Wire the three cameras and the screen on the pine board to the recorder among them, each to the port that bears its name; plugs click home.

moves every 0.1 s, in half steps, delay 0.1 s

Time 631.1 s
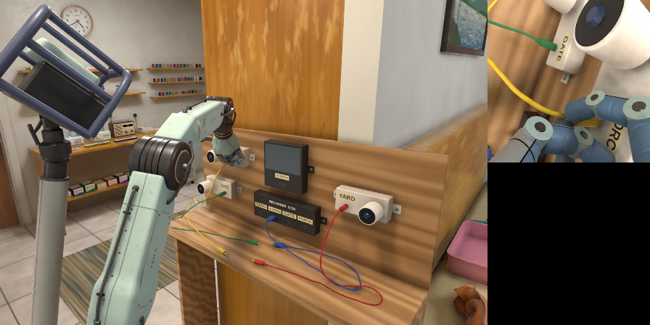C516 R487580522508584554573459555014t500528602i508501631m491501631e457545406

R500500500i491499495m508500495
hold
Ri508504505m492504505
Rt500500501i512508504m488508504
Ri516512509m484513509
Rt500500501i517512508m484514508
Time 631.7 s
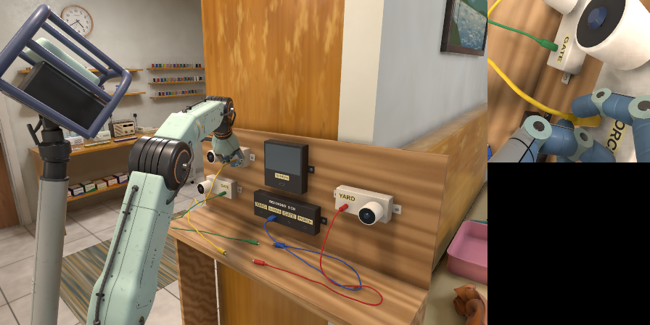C516 R487580522507584553573459555025t500528601i515506635m484505635e457545406

Ri508506506m492507506
Ri501501504m500501504
Rt500500499i497499504m504498504
hold
Ri498500503m502499503
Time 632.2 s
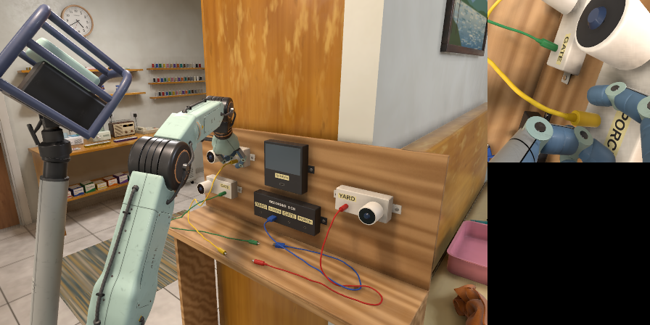C516 R487580522507584553573459555040t500528602i525513644m476514644e457545406

hold
hold
R492492477t500477522i504503487m495503487
R486488452499498498500t500454531i504502486
R501502431502494493500t500457527m496502488
R525530426505488488500i497498496m503498496
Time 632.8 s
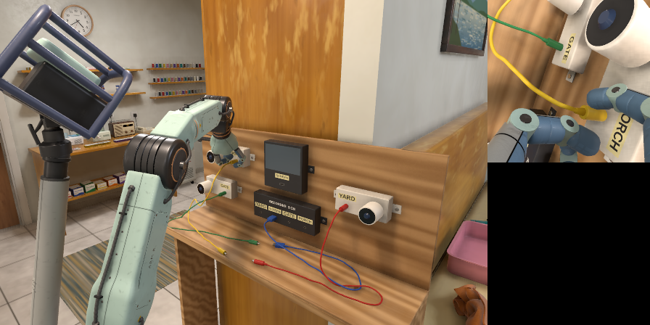C516 R485579517508584553572458555028t500509620i524514637m475514637e456542401

R543550430504484484500i492495499m509495499
R550558436506482484500t500500499i496498498m504498498
R555564445506484484500t500508495i490494493m510495493
R560568446505484482500t500499500i495498500m504498500
R557568453505484482500t500497502i498499502m502499502
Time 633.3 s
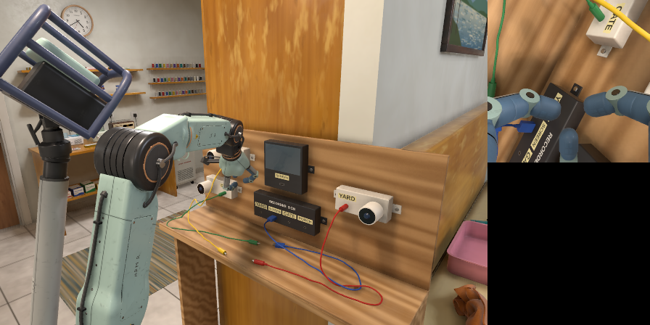C516 R496592499511580560558446562024t500485631i520511631m481511631e452536383

R560572454505484482500i499500504m500499504
R560572456504484484500t500503499i496497498m504497498
R561572458504484484500t500511493i486492490m513492490
R559572460504486484500t500499500i499500500m501500500
R560574462504486484500i503502503
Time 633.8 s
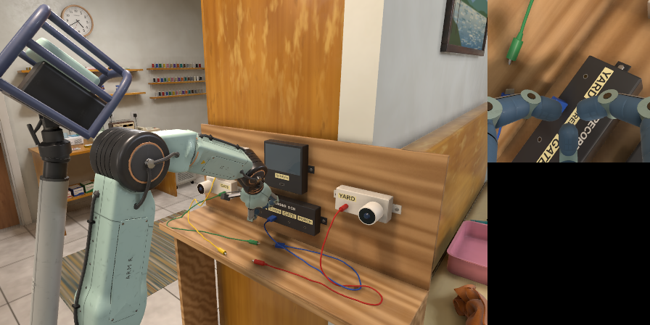C516 R512610487513575565539436566012t500487630i512507630m487507630e451536382

R557574465503490489500
R553572468502494493500
R541562476501496496500
R529548484
R514526492
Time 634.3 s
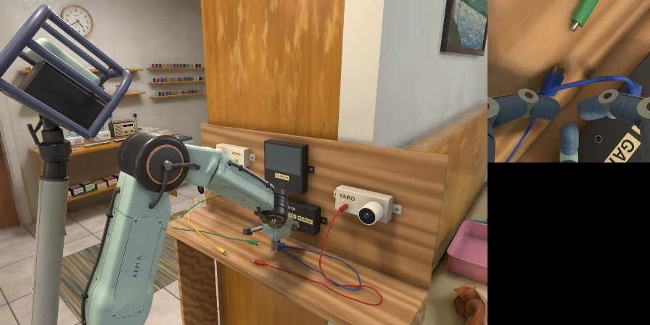C516 R527629477513572568528431567019t500482632i515509632m485509632e459539389

hold
hold
hold
hold
hold
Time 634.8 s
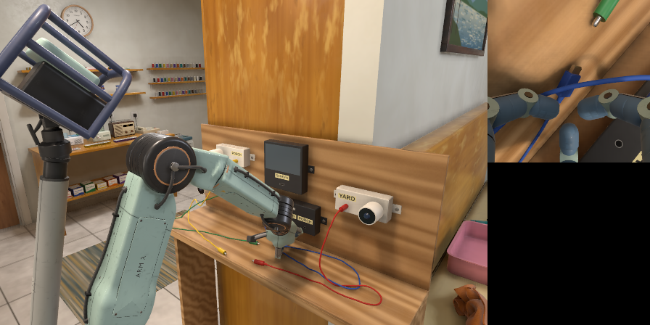C516 R529633476514572568528431567019t500482632i515509632m485509632e461540390

Rt500510507
Rt500516501
Rt500522491
Rt500524483
Rt500523481
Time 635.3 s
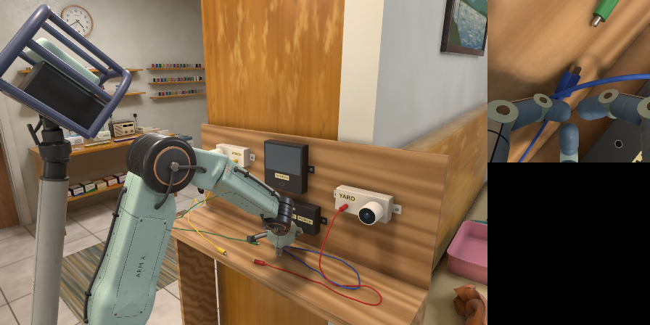C516 R529633476514572568528431567009t500497633i515509632m485509632e461540390

Rt500520480
Rt500517481
Rt500510487
hold
hold
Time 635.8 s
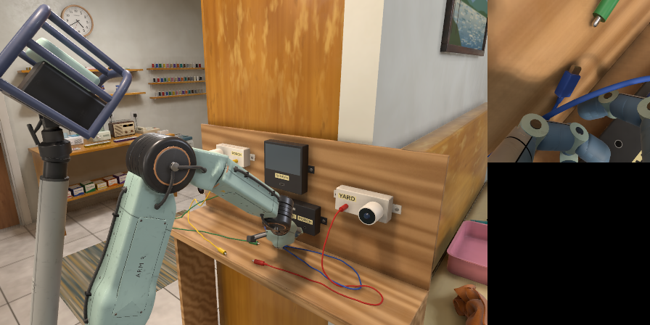C516 R529633476514572568528431567025t500527605i515509632m485509632e461540390

hold
R502502499502508501500
R501506498504516501500
R501508498504520501500
R503506497505520503500
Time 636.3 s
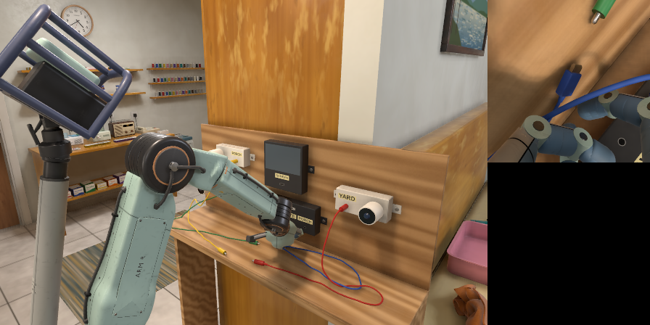C516 R529633476517571569532430564026t500528602i515509632m485509632e461539390

R505506496507520502500
R506506498507522502500t500500499
R509510504504520501500t500500498
R515514510504516501500
R525522522502510501500
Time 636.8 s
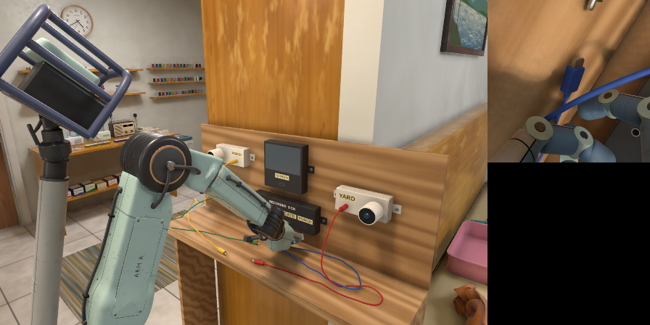C516 R531635476529568568544428553026t500528602i515509632m485509632e459539389

R533524534t500500501
R530522533
R521518521t500500502
R499510498
R479502477
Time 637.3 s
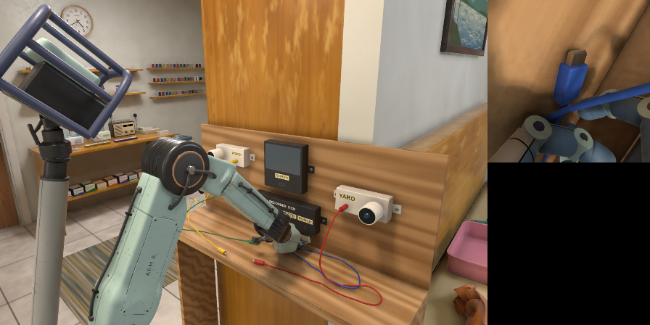C516 R537641483531567567547428550026t500528602i515509632m485509632e467543396

R467500464
R461500459t500498496
R459502458t500499497
R459498458t500500499
R467488464t500499498
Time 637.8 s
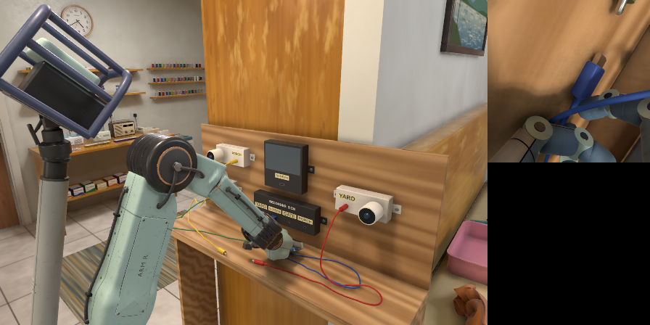C516 R529641474532567567547427550026t500528599i515509633m485509632e460540390

R476476474t500499499
R486468487499494498500t500500501
R495468495498486499500t500501503
R499482498496482499500t500501504
R502494499495480497500
